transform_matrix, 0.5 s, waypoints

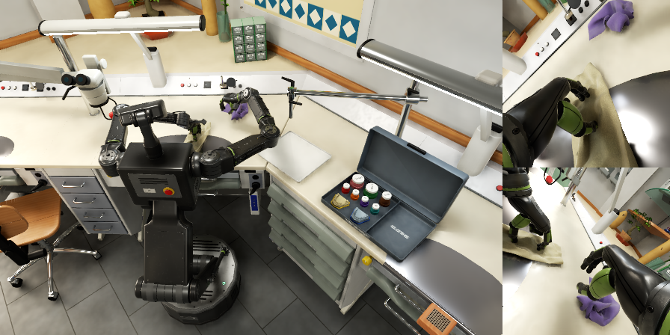R 590 -197 121, 17 30 -94, 45 82 35, 28, tips 15 25 124, 24 68 125, 6 68 125, -10 40 66, -21 39 60. L 493 -28 16, 1 0 -100, -100 1 -1, 53, tips 15 -13 124, 24 -81 125, 6 -81 125, -10 -40 66, -22 -39 59. Base. Camera -938 -536 1235, 69 10 -71, 8 -99 -6
right matrix: -0.879 0.447 0.166 0.590 0.477 0.825 0.304 -0.197 -0.001 0.346 -0.938 0.121; gripper: 0.028; thumb: 0.015 0.025 0.124; index: 0.024 0.068 0.125; middle: 0.006 0.068 0.125; ring: -0.010 0.040 0.066; little: -0.021 0.039 0.060
left matrix: -0.011 -1.000 0.014 0.493 -1.000 0.011 -0.004 -0.028 0.004 -0.014 -1.000 0.016; gripper: 0.053; thumb: 0.015 -0.013 0.124; index: 0.024 -0.081 0.125; middle: 0.006 -0.081 0.125; ring: -0.010 -0.040 0.066; little: -0.022 -0.039 0.059
base: 0.000 0.000 0.000

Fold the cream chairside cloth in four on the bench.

right thumb: 0.015 0.026 0.124; middle: 0.006 0.068 0.126; little: -0.021 0.039 0.059
left matrix: -0.011 -1.000 0.014 0.494 -1.000 0.011 -0.004 -0.035 0.004 -0.014 -1.000 0.035; gripper: 0.060; thumb: 0.015 -0.009 0.124; index: 0.024 -0.085 0.125; middle: 0.006 -0.085 0.125; little: -0.021 -0.039 0.059
